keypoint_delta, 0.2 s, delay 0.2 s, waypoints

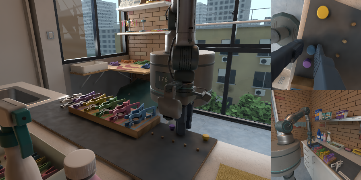R 149 318 566, 0 100 0, -62 0 -79, 30. Base. Camera 347, -1 28 96, 100 3 0

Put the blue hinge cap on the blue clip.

R501500501481500475518500522 B500500500
